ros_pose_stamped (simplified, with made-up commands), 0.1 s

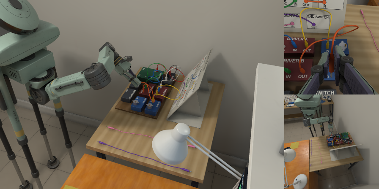R 534 383 162, 76 7 -64, 17 -98 9, 9. Base. Camera 1243 -664 1059, -43 66 -61, 84 54 0
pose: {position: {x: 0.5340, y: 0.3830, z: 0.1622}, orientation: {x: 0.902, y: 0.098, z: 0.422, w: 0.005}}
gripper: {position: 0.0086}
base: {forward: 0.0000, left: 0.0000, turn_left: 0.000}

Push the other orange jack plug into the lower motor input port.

pose: {position: {x: 0.5534, y: 0.3877, z: 0.1272}, orientation: {x: 0.898, y: 0.064, z: 0.434, w: -0.014}}
gripper: {position: 0.0000}
